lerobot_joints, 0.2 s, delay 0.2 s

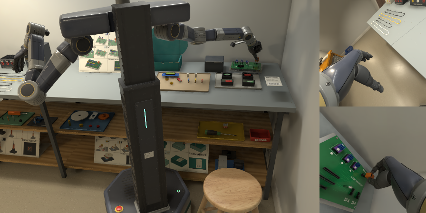R joints 61 70 70 34 -36 -46 -79, 250 -876 865, -24 -37 -90, 82 -58 2, 3, tips 16 34 124, 17 59 125, 7 45 63, -10 43 56, -22 41 51. L joints -73 -59 125 131 48 -113 45, 273 469 1027, 0 0 -100, -58 -82 -1, 96, tips 15 12 123, 21 -106 124, 4 -106 125, -13 -107 122, -28 -104 102. Torso joints 563. Base. Camera -1222 242 1545, 83 -25 -50, -32 -95 -6
{"right_j1.pos": 61.0, "right_j2.pos": 70.5, "right_j3.pos": 70.4, "right_j4.pos": 34.2, "right_j5.pos": -35.6, "right_j6.pos": -46.2, "right_j7.pos": -79.1, "right_grip.pos": 3, "right_thumb_x.pos": 15.9, "right_thumb_y.pos": 34.2, "right_thumb_z.pos": 124.1, "right_index_x.pos": 16.8, "right_index_y.pos": 58.7, "right_index_z.pos": 124.7, "right_middle_x.pos": 6.9, "right_middle_y.pos": 45.2, "right_middle_z.pos": 62.8, "right_ring_x.pos": -10.0, "right_ring_y.pos": 43.1, "right_ring_z.pos": 55.7, "right_little_x.pos": -21.8, "right_little_y.pos": 41.4, "right_little_z.pos": 51.0, "left_j1.pos": -73.0, "left_j2.pos": -59.3, "left_j3.pos": 125.1, "left_j4.pos": 130.6, "left_j5.pos": 47.5, "left_j6.pos": -113.0, "left_j7.pos": 44.7, "left_grip.pos": 100, "left_thumb_x.pos": 15.0, "left_thumb_y.pos": 12.0, "left_thumb_z.pos": 123.1, "left_index_x.pos": 21.1, "left_index_y.pos": -105.7, "left_index_z.pos": 124.2, "left_middle_x.pos": 4.0, "left_middle_y.pos": -106.2, "left_middle_z.pos": 125.3, "left_ring_x.pos": -12.5, "left_ring_y.pos": -106.9, "left_ring_z.pos": 121.5, "left_little_x.pos": -28.1, "left_little_y.pos": -104.4, "left_little_z.pos": 102.2, "t1.pos": 563.0, "forward.pos": 0.0, "left.pos": 0.0, "turn_left.pos": 0.0}

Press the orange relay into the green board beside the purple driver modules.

{"right_j1.pos": 62.4, "right_j2.pos": 71.0, "right_j3.pos": 70.0, "right_j4.pos": 32.2, "right_j5.pos": -35.4, "right_j6.pos": -47.7, "right_j7.pos": -80.4, "right_grip.pos": 0, "right_thumb_x.pos": 17.7, "right_thumb_y.pos": 54.6, "right_thumb_z.pos": 116.8, "right_index_x.pos": 19.5, "right_index_y.pos": 39.2, "right_index_z.pos": 116.1, "right_middle_x.pos": 6.8, "right_middle_y.pos": 44.5, "right_middle_z.pos": 62.5, "right_ring_x.pos": -10.2, "right_ring_y.pos": 43.4, "right_ring_z.pos": 55.5, "right_little_x.pos": -21.4, "right_little_y.pos": 41.4, "right_little_z.pos": 51.0, "left_j1.pos": -73.1, "left_j2.pos": -59.3, "left_j3.pos": 125.1, "left_j4.pos": 130.6, "left_j5.pos": 47.5, "left_j6.pos": -113.0, "left_j7.pos": 44.7, "left_grip.pos": 100, "left_thumb_x.pos": 15.0, "left_thumb_y.pos": 12.0, "left_thumb_z.pos": 123.1, "left_index_x.pos": 21.1, "left_index_y.pos": -105.7, "left_index_z.pos": 124.2, "left_middle_x.pos": 4.0, "left_middle_y.pos": -106.2, "left_middle_z.pos": 125.3, "left_ring_x.pos": -12.6, "left_ring_y.pos": -106.9, "left_ring_z.pos": 121.5, "left_little_x.pos": -28.2, "left_little_y.pos": -104.4, "left_little_z.pos": 102.2, "t1.pos": 563.0, "forward.pos": 0.0, "left.pos": 0.1, "turn_left.pos": 0.0}
